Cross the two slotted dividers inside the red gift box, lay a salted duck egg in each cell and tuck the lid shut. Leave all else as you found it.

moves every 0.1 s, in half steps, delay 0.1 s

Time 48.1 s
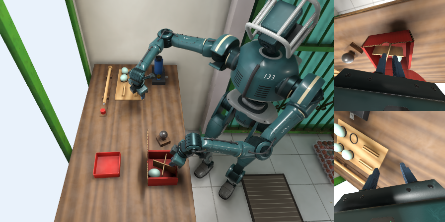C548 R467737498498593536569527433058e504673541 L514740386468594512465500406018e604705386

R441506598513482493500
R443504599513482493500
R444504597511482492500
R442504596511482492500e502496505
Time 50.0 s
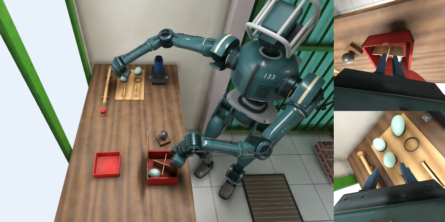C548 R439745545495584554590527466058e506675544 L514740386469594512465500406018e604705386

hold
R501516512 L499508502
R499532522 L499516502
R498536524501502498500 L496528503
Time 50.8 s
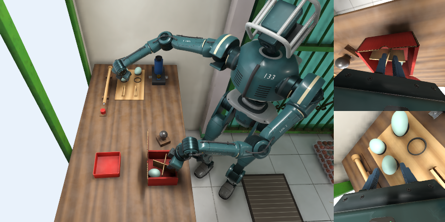C548 R438756552496584555590527465058e505678542 L511749387469594512465500406018e603706390

R498520512 L492526502
R500510509 L495516502
R500502504
L500500500
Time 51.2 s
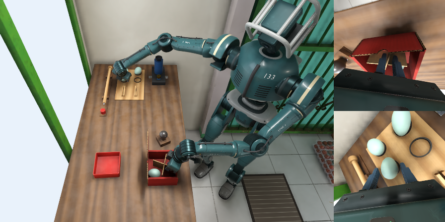C548 R438758554496584555590527465058e505680541 L510753387469594512465500406018e602706391

R500500500500500500483 L500500500500500500482
hold
hold
hold
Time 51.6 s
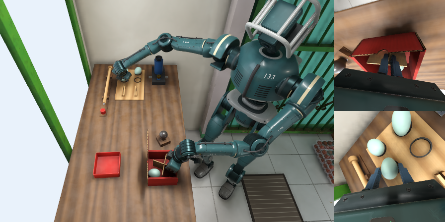C548 R438758554496584555590527465045e505680541 L510753387469594512465500406004e602706391

hold
hold
R502478496499502502500 L498500499500490500500
R503454490496504503500 L498500499500478500500
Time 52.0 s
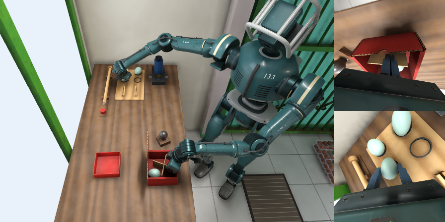C548 R438757554496584555590527465044e506679543 L510753387468594511468500405002e602707391

R509434480494508503500 L498500499500472500500
R515424467493510505500 L498500499500472500500
R522426450492514507500 L496500500500474500500
R529434436489518508500 L496500500500474500500
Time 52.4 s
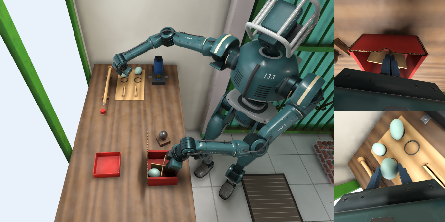C548 R441741547496586550586529457044e509673549 L509753387467594504488500401002e602708392

R539458423487518507500 L498500499500474500500
R547480412487518507500 L498500499500474500500
R553494406489518508500 L498500499500474500500
R555500402489518508500 L498500499500474500500
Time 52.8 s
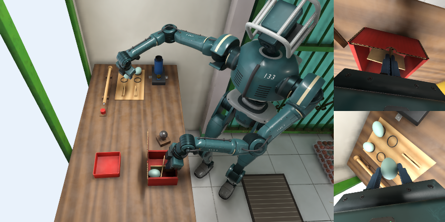C548 R450734531497590543578529445044e510671552 L509752387466594498506500400002e602709394

R556502399487518507500 L498500499500474500500
R556502399487518507500e488496484 L498500499500474500500
R556502399487518507500 L500500500500484500500
R556500396486518509500 L501500498500496500516
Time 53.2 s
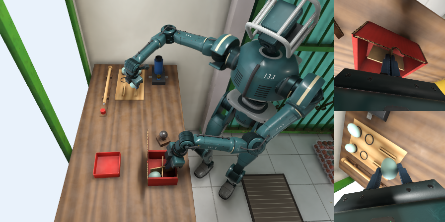C548 R464734506496594535567528431044e508671548 L508752387467594492525500403002e601710396

R556500399487518507500
R556500400487516507500 L502496501
R555500402487516507500 L510474503
R556500400488518510500e479502450 L519450503
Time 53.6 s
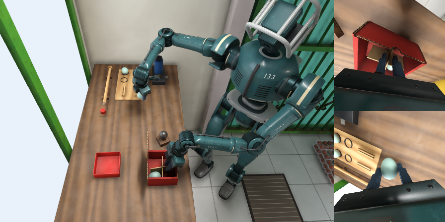C548 R474734487495596527557526422044e505672543 L509751387467594492525500403018e601710395

R556500400488518510500e479500446 L524440502
R553498401486518509500e481506442 L530444500500502500500
R554498399487518507500e482506436 L545450492499508502500
R555498402487516507500 L561458483500512504500
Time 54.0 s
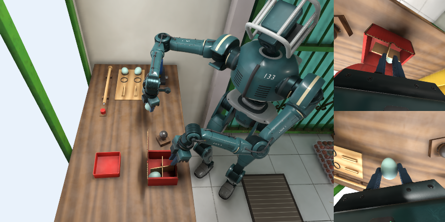C548 R486734465491598519544521413044e501673531 L515739387466594492523500403018e604710391

R552498399486516509500 L577464475499516506500
R548500398488518510500 L583468472499520506500
R539500398489518508500 L583470472501520507500
R532502397486516509500e501504412 L580470473501518507500e575514458
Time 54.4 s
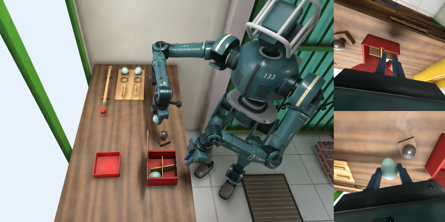C548 R498734440487598512529515405044e498676508 L534730381460591496509500400018e622716380

R526504396486516509500 L550482483500512504500
R518504394488518510500 L516494495
R510506392488518510500
R504506391486516509500
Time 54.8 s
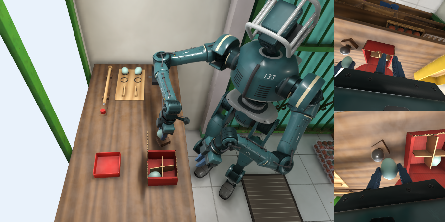C548 R503735417481598505515508401044e501678488 L541727379458591498504500400018e628717377

R500506389486516509500
R497508396488516510500
R497504437
R497500480496502503500e507494488
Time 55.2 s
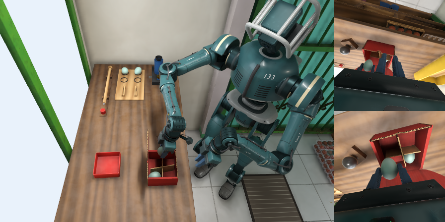C548 R503736397476597500504501400044e507679473 L541727379458591498504500400018e628717377

hold
hold
hold
R500500500
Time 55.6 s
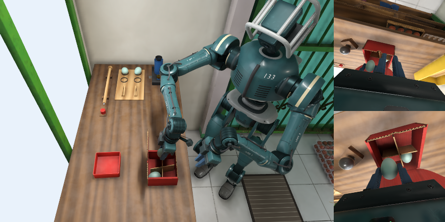C548 R503736396476597499504500400044e508678471 L541727379458591498504500400018e628717377

R500500500
R485502499
R457504495499500502500
R448512495498500504500
R461526497500500504500
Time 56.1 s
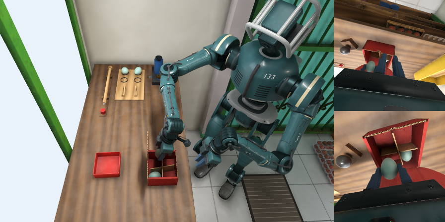C548 R498737396475597499504500400044e508679471 L541727379458591498504500400018e628717377

R480534499
R494534499
R500534500
R502534501
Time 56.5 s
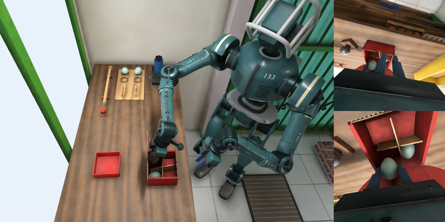C548 R493744395473596499504500400044e510683470 L541727379458591498504500400018e628717377

R500532500
R500530500
R502530501
R502528501
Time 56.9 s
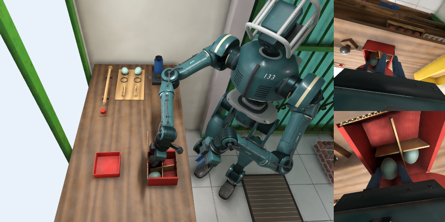C548 R493752395473596499504500400044e511686470 L541727379458591498504500400018e628717377

R500520500e503504499
R500512500e501498498
R500504500
hold
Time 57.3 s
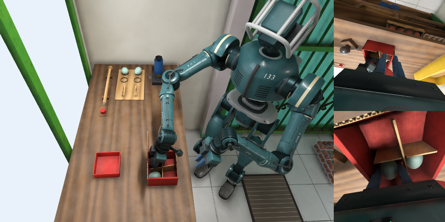C548 R493756395473596499504500400044e511687469 L541727379458591498504500400018e628717377

R500500500500500500503
hold
hold
hold
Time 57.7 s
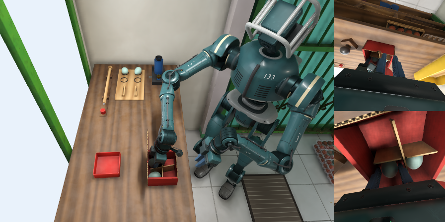C548 R493756395473596499504500400047e511687469 L541727379458591498504500400018e628717377

hold
hold
R502482501
R504460502
R511440501 L500500500
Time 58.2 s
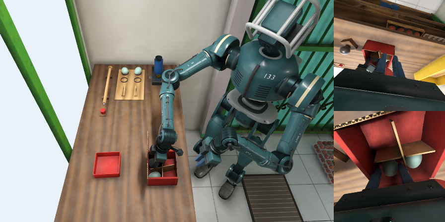C548 R493753395473596499504500400047e511686469 L541727379458591498504500400018e628717377

R517430502 L496502500
R522432514501498498500 L473512508499496497500
R524440531503496495500 L449522516500490496500
R520460560505492491500e471476550 L437526521500488496500
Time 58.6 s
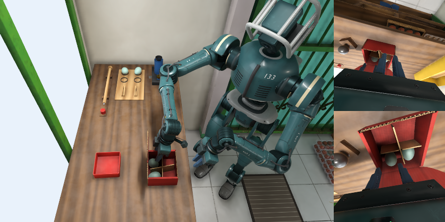C548 R498738398474597499506500400047e508681472 L537729380459591497506500400018e626717378

R517482586508488489511 L439528522500488496500
R518492602510486485500 L439526522500488496500
R515498608511484483500 L438526519501488494500
R510500609511484483500 L438528519501488494500
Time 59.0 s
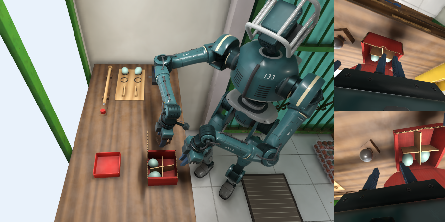C548 R501734417482598502515505401058e501677487 L523735385463593495515500401018e614714384

R502502610509484482500 L442526519500488496500
R493504610511484483500e492492600 L464514512
R485504608510484485500e498486592
R477506606510484485500
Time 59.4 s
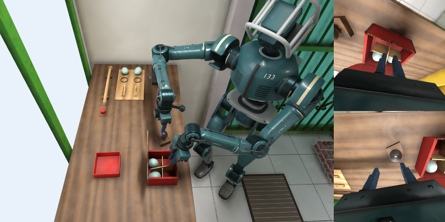C548 R501734441493599507528509404058e498677508 L513740388467594493522500402018e604709391

R468508606511484483500
R463508607511484483500
R462508605510484485500
R462506605510484485500
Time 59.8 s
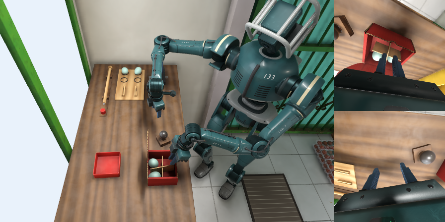C548 R494735464503599514541512409058e500675528 L513740388466594493522500402018e604709391

R462506605510484485500
R462506605510484485500
R461506606510484485500
R462506605510484485500
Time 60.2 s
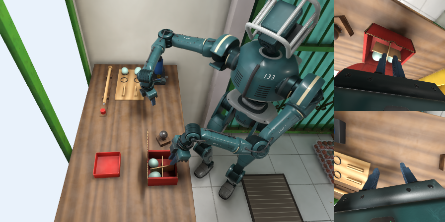C548 R486737487512597522553512416058e505674542 L513740387466594493522500402018e604709391

R462506605510484485500
R462506605510482485500
R463506603509482487500
R462506605509484487500
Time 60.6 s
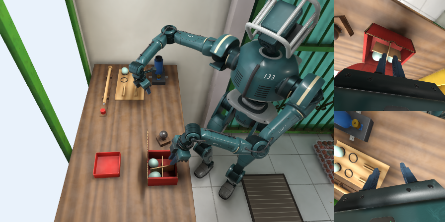C548 R477738509520593531565511425058e510673551 L513740388466594493522500402018e604709391

R461504606510484485500
R462504605510484485500
R462504605510484485500
R460504604509482487500
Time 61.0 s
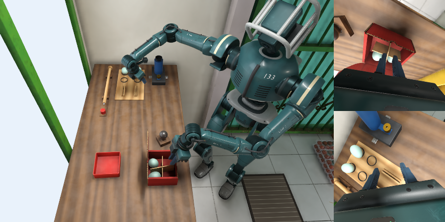C548 R469739533526588540574508434058e512672555 L513740387466594493522500402018e604709391

R461504602509482487500
R460504604511482488500
R461508599511482488500e485508481
R468528581510482485500e479512466
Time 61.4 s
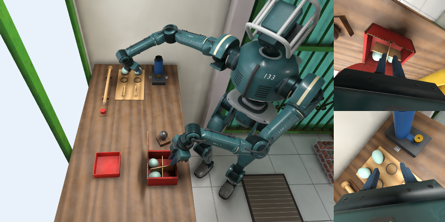C548 R460740556530582549583504444058e512673554 L513739388466594493522500402018e604709391

R477542556509484487500 L500502500
R487532529506490494500
R494512508503496499500
hold
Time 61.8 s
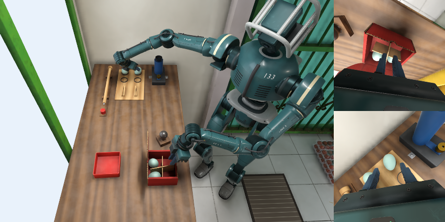C548 R456747567532577556587499452058e508677547 L513740388466594493521500402018e604709391

hold
hold
hold
R507516508500498500500 L497506501500498500500
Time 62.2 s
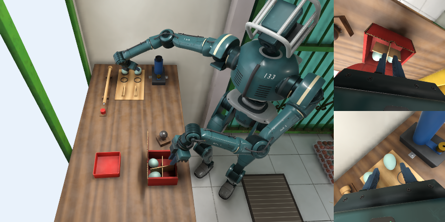C548 R456747566531577556588500452058e508677547 L513740388466594493522500402018e604709391

R511530517 L493516501498496499500
R513532523500498500500 L488528501
R512530520 L487534500500498500500
R510526519500498500500 L488536498
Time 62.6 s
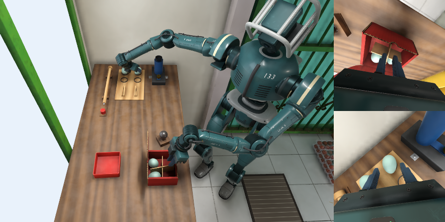C548 R459754571530577557588500453058e509678548 L511745387467594491524500403018e603709393

R508524515 L488532498
R508522515 L489530499
R507518513 L492526498
R505510507 L496516498
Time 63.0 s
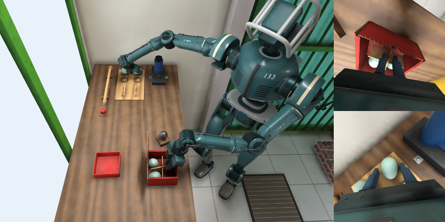C548 R460758574530576557589500454058e509679548 L509751387467594492524500403018e601709395

hold
L500500500
R500498500500500500483 L500500500500500500482
hold
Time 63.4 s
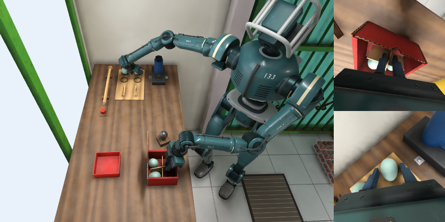C548 R461759574530577557589500454058e509680549 L509752387467594492524500403018e601709395

R500500500
hold
hold
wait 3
R501480498 L497500505
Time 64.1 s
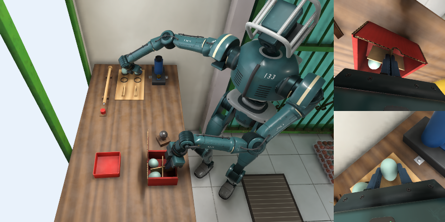C548 R461759574530577557589500454043e509679549 L509753387467594492524500403002e601709395

R502454492499500502500 L495500509500498500500
R505434478496502503500 L496500512
R510426464494504503500 L496500512
R514426448493506505500 L495500513
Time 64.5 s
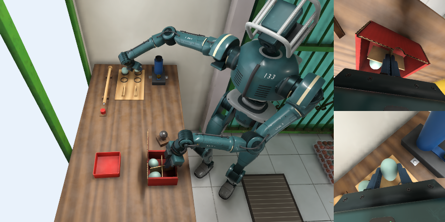C548 R461748571529578555588500453043e513673556 L508753389467594491525500403002e600709397

R520434433492506507500 L496498512500498500500
R526458417492506507500 L499500506
R531480403491506504500 L499500502500500500516
R533494395491506504500
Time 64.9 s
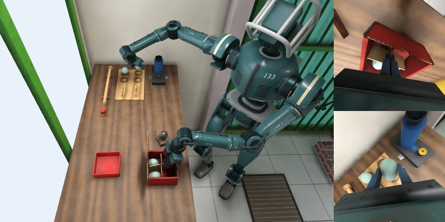C548 R465736558527582550587502450043e516670560 L507752391467594491525500403002e600709398

R535498392490506506500 L502496501
R536500390490506506500 L510472503
R536500390491506504500 L519448503
R536502390491506504500 L527438501
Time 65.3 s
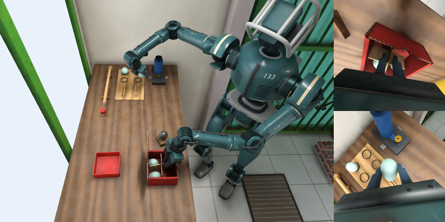C548 R473735535524587543584503446043e515670558 L508750391467594491525500403018e600709397

R536500390490506506500 L536442497499504502500
R536500390490506506500 L552450487500508504500
R535500392492506507500e471504457 L568460475500512504500
R536500390492504507500 L578466465500516504500
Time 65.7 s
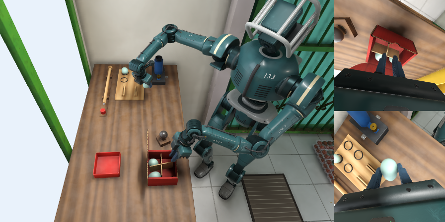C548 R481735511522590537582503443043e510672552 L516737390465593492522500403018e606712391

R534498389490504506500 L584470461499518506500
R535500392490506506500 L587470460501520507500
R536498395490506506500 L581472464501518507500e575512454
R535498392490506506500e476506435 L551482477500512504500
